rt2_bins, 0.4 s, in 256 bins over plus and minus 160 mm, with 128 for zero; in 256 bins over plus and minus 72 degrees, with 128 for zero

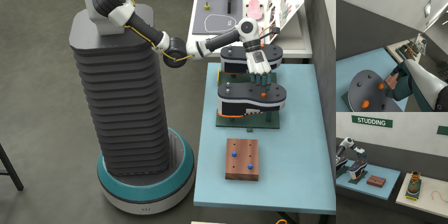R 557 -370 227, 5 -10 -99, 21 -97 11, 25, tips 15 19 125, 15 74 125, 6 44 74, -10 40 66, -21 39 60. Base. Camera 264 -1600 1338, -4 71 -70, 100 -2 -8

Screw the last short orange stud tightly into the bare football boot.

0 117 120 149 118 123 155 189 128 128 128 128 128 128 128 128 128 128 128 128 128 128 128 128 128 128
